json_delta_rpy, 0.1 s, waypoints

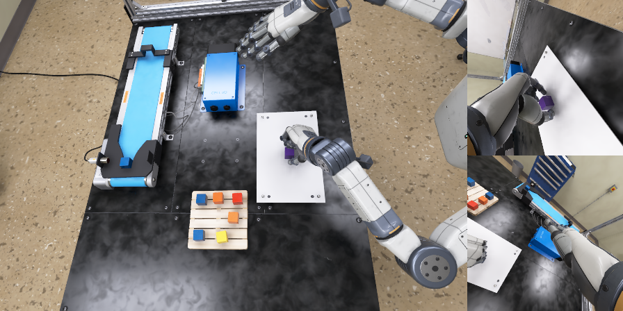R 528 -111 225, 0 0 -100, 100 0 0, 28, tips 56 104 75, 26 140 101, 5 153 102, -17 145 98, -40 123 85. L 509 52 27, 43 3 -90, 0 100 3, 23, tips 15 -21 124, 15 -75 125, 6 -44 72, -10 -41 63, -22 -40 57. Camera 562 393 753, 13 -42 -90, -99 -4 -13

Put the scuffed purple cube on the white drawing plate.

{"right": {"position": {"x": -0.1, "y": 1.0, "z": -0.9}, "grip": 0.31, "thumb": {"thumb_x": -0.7, "thumb_y": -0.4, "thumb_z": 0.3}, "index": {"index_x": 0.3, "index_y": 2.8, "index_z": -3.9}, "middle": {"middle_x": 0.1, "middle_y": 0.0, "middle_z": -0.1}, "ring": {"ring_x": 0.1, "ring_y": 0.1, "ring_z": -0.2}, "little": {"little_x": -0.7, "little_y": 0.1, "little_z": -0.1}}, "left": {"position": {"x": 0.0, "y": -0.1, "z": 2.2}, "grip": 0.21, "thumb": {"thumb_x": 0.0, "thumb_y": -2.0, "thumb_z": 0.0}, "index": {"index_x": 0.0, "index_y": 5.2, "index_z": 0.4}, "middle": {"middle_x": -0.3, "middle_y": -0.3, "middle_z": 2.5}, "ring": {"ring_x": 0.0, "ring_y": 1.0, "ring_z": 3.3}, "little": {"little_x": 0.1, "little_y": 0.3, "little_z": 1.6}}}
